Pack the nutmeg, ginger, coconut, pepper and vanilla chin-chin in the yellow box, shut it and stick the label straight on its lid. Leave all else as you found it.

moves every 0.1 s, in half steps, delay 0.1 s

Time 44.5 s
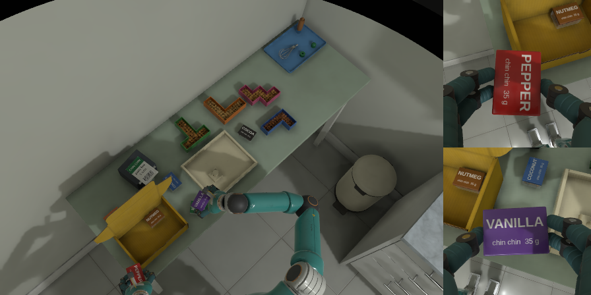C566 R506889367449582525544500590067t500456645i512540647m488540646e604873359 L450889296477582553591500540048t500533646i512468647m488468647e435884210

hold
L499502511500498500500
L497504525500494500500
L497506545499488498500
L497508564496484498500
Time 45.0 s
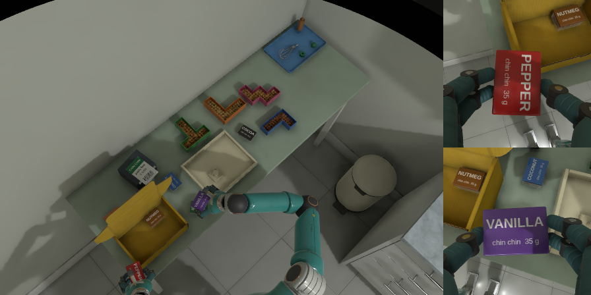C566 R506889367449582525544500590067t500456645i512540647m488540646e604873359 L449890298476582552591500542048t500533646i512468647m488468647e436884213

L495510581496482498500
L492512590499480498500
L490514594499478498500
L492514593497476500500e527478586
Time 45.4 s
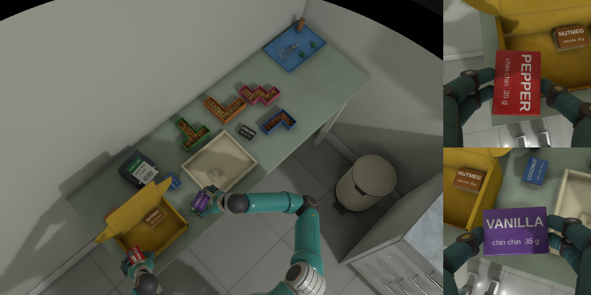C566 R506889367449582525544500590067t500456645i512540647m488540646e604873359 L448892315470583546584499554048t500533646i512468647m488468647e439883230

L493512585497480500500
L494508571499484498500
L496506549499488498500
L498504532500492500500
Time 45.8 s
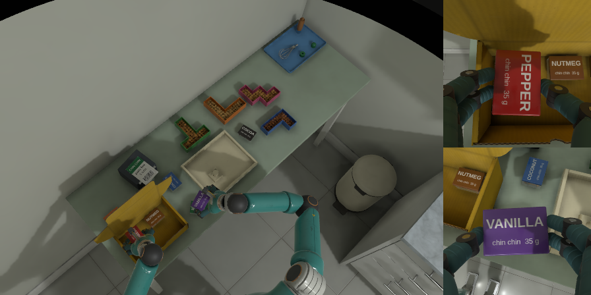C566 R506890367449582525544500590067t500456645i512540646m488540646e604873359 L446895333465585539574500567048t500533646i512468647m488468647e445878247

L500502516
hold
hold
L497512502
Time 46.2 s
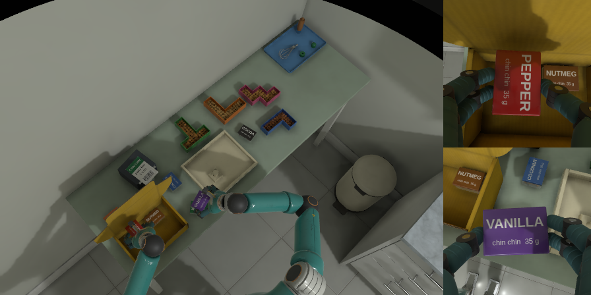C566 R506889367449582525544500590067t500456645i512540647m488540646e604873359 L446896338463585538572500569048t500533646i512468647m488468647e447877251

L495528504
L494548505
L492562506502500499500e504522486
L492566506e506522485
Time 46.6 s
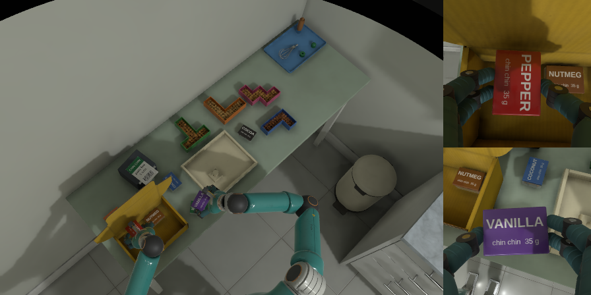C566 R506889367449582525544500590067t500456645i512540646m488540646e604873359 L445902339463585538572500569048t500533646i512468647m488468647e448879249

L494560505e509520488
L500550503
L500540500
L500526500
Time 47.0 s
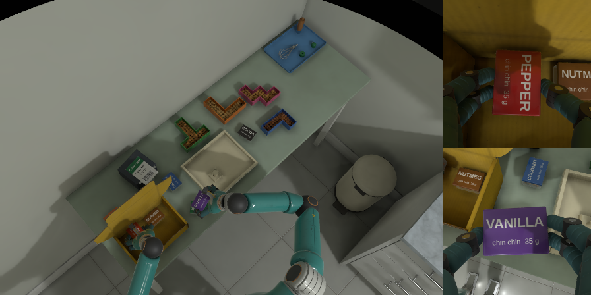C566 R506889367449582525544500590067t500456645i512540646m488540646e604873359 L443915340464585538572499570048t500533646i512468647m488468647e450884247

L500516500t500493499i500505499m500505499
L500510500t500498500i500502500m500502500
Lt500501500i500499500m500499500
Lt500502500i500498500m500498500
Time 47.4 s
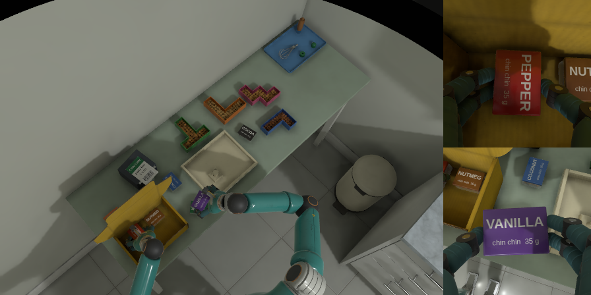C566 R506889367449582525544500590067t500456645i512540647m488540646e604873359 L443919340464585538572499569048t500533646i512468647m488468647e451886246

Lt500503500i500496500m500496500
Lt500504500i500496500m500496500
hold
hold
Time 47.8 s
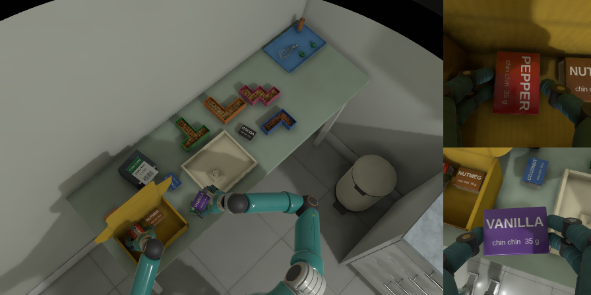C566 R506889367449582525544500590067t500456645i512540646m488540646e604873359 L443919340464585538572499569055t500537646i512465647m488465647e451886246

hold
hold
R491502495500502500500 L502492499
R476504489499506498500 L500482497
R457506478498510497500 L502466496
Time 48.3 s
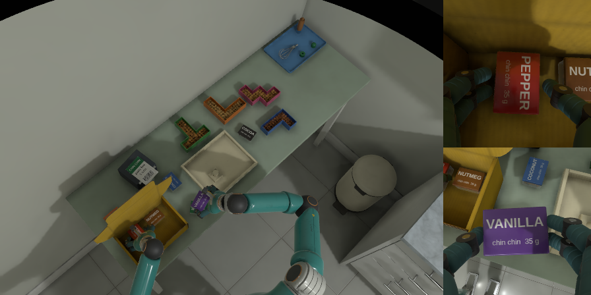C566 R505890367449582526545500589067t500456645i512540647m488540646e603873359 L444919340464585538572499569058t500538646i512463647m488463647e451885246

R441508470496514495500 L501452494
R426510461496518495500 L497438492500504500500e481474505
R417512456495522494500 L491428489501508502500e473470501
R411514455495522494500 L478430479501510502500e467472488
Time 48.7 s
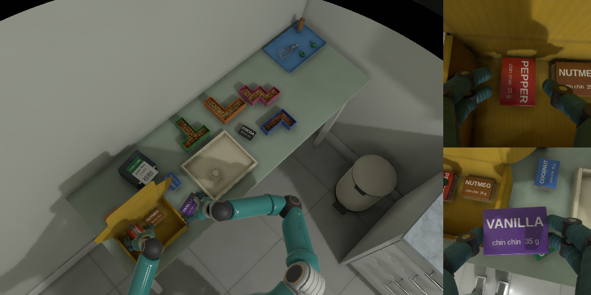C566 R493892361455584529554500584067t500456645i512540646m488540646e585876359 L444909339464585539573499569058t500539646i512463647m488463647e448882247

R414514456495522494500 L465438469501514502500
R422510459496520495500 L451452457501516502500
R434510465498516497500 L441468447501516502500
R455506475498512497500 L433478444501516502500
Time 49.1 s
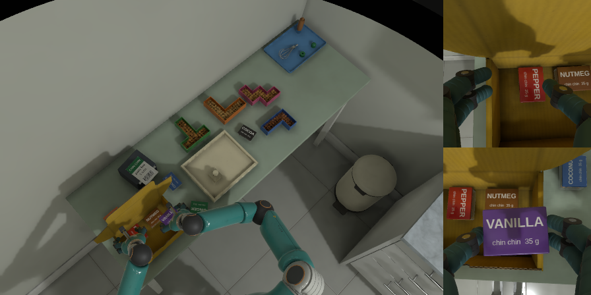C566 R474895351464587533567500574067t500456645i512540646m488540646e560877353 L436895332467584543579500561058t500539646i512463647m488463647e441877241

R472502484 L430486440501516502500e462490423
R487502493500502500500 L430490440503516500500e466488418
L430488440503516500500
L437490445501516502500
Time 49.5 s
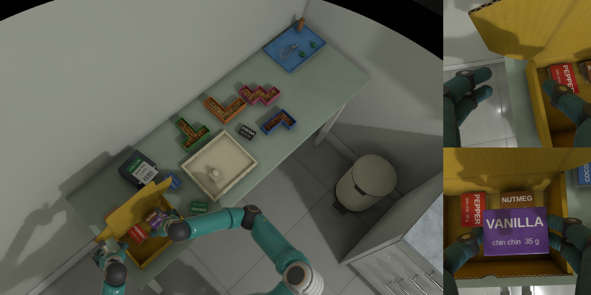C566 R467896347467588534572500570067t500456645i512540646m488540646e551876349 L421891319472583548586500551058t500539646i512463647m488463647e432875224

L447492455501512502500
L461494467501508502500
L475496479501506502500
L488498491
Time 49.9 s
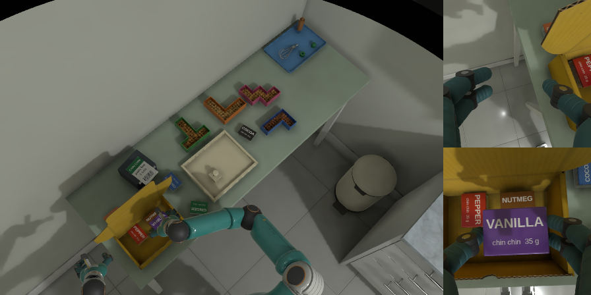C566 R467896347467588534571500570067t500456645i512540646m488540646e551876349 L410889309476582552591500542058t500539646i512463647m488463647e429873212

L496500498
hold
hold
R500512500
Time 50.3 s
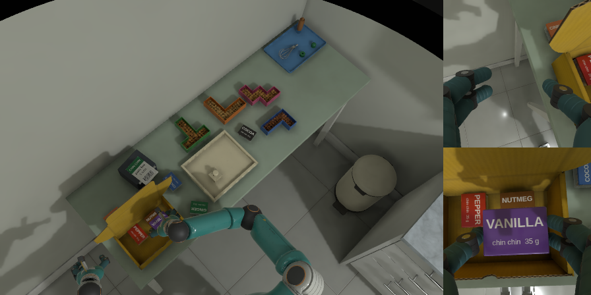C566 R467896347467588534571500570067t500456645i512540646m488540646e551876349 L408889308476582553591500541058t500539646i512463647m488463647e429873210

R500528500e508508501
R500550500e515518496
R501564502e518526491
R500566500498500501500e517528489
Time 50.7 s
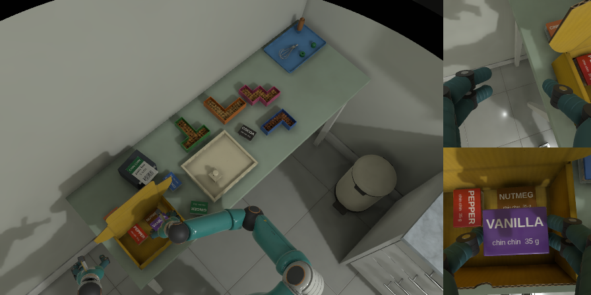C566 R467904347467588534572500570067t500456645i512540646m488540646e553878349 L408889308476582553591500541058t500539646i512463647m488463647e429873210

R500562500e514526489
R500552500e510520490
R500540500500500500500
R500528500
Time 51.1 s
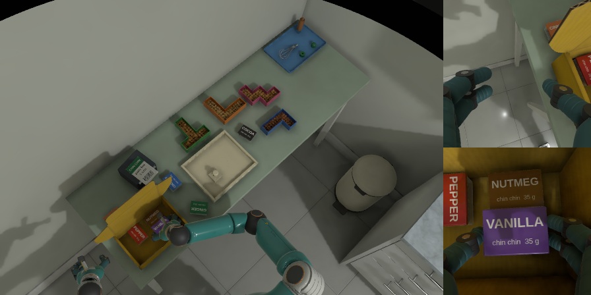C566 R467916348467588533572500570067t500456645i512540646m488540646e556884347 L408889308476582553591500541058t500539646i512463647m488463647e429873210

R502518499t500507500i500495500m500495500
Rt500502500i500498500m500498500
R500502500t500499500i500501500m500501500
Rt500498500i500502500m500502500
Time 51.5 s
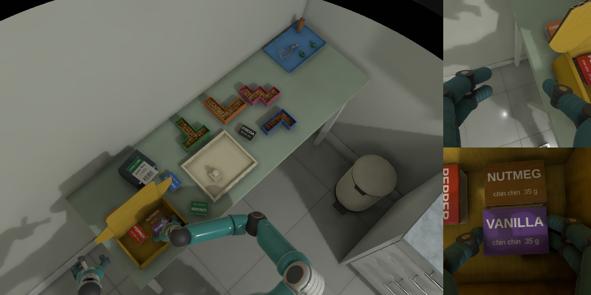C566 R467920347467588533572500570069t500455646i512541647m488541647e557886345 L408889308476582553591500541058t500539646i512463647m488463647e429873210

Rt500497500i500503500m500503500
Rt500496500i500504500m500504500
Rt500498500i500505500m500505500
hold
